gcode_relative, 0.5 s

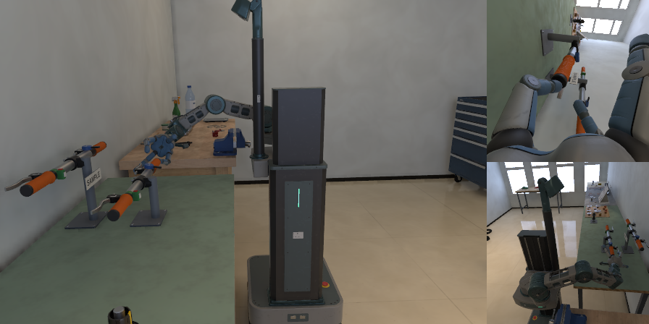R -256 608 152, -97 18 -16, -1 64 77, 37, tips 0 -28 156, 123 0 138, 0 29 158, -124 0 138. Base. Camera -1699 249 496, 97 -1 -26, -1 -100 -2

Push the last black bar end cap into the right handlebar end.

G91 G1 X18.8 Y-2.9 Z-3.3 A0.1 B0.2 C0.3 S39.1
M100 (thumb) 0.0 -1.1 0.0
M100 (base) -0.7 0.0 0.2
